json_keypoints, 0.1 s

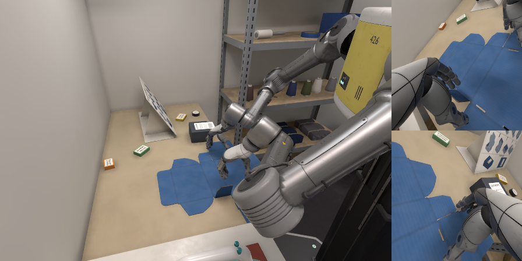R 519 -219 57, -17 9 -98, 86 -48 -19, 104, tips 9 -10 133, 25 113 135, 6 112 135, -11 113 131. L 427 9 117, -14 -1 -99, -99 0 14, 63, tips 11 -5 134, 25 -85 136, 6 -85 136, -12 -85 132. Base. Camera 441 677 700, 18 -84 -51, -98 -21 0
{"right": {"points": [539.4, -229.9, 174.9, 465.9, -189.8, 69.1, 571.9, -248.9, 45.3], "thumb": [8.7, -10.1, 133.0], "index": [24.7, 112.7, 134.8], "middle": [6.4, 112.1, 135.3], "ring": [-11.3, 113.2, 131.3]}, "left": {"points": [443.3, 10.3, 235.6, 385.6, 9.3, 122.5, 467.9, 9.0, 111.0], "thumb": [11.2, -5.5, 133.9], "index": [24.6, -84.8, 135.7], "middle": [6.3, -84.8, 135.5], "ring": [-11.7, -85.4, 131.5]}, "base": [0.0, 0.0, 0.000]}

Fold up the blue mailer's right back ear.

{"right": {"points": [589.9, -248.5, 175.8, 516.6, -198.9, 73.8, 614.8, -268.3, 44.6], "thumb": [8.8, -9.9, 133.1], "middle": [6.4, 112.9, 135.4], "ring": [-11.4, 113.0, 131.4]}, "left": {"points": [419.8, 9.2, 237.1, 370.1, 16.9, 122.0, 442.8, 5.1, 113.7], "thumb": [13.2, -15.4, 133.9], "index": [24.6, -85.0, 135.7], "middle": [6.2, -85.0, 135.6], "ring": [-11.6, -85.6, 131.5]}}
